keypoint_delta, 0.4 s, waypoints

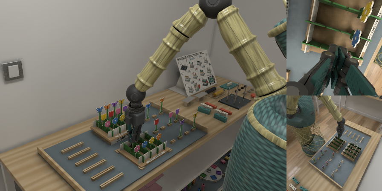R -7 712 1054, 0 100 0, 71 0 -71, 2. Base. Camera 833, 2 42 91, 100 -5 0

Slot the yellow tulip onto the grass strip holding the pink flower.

R500507500503499496496499502 B500500500
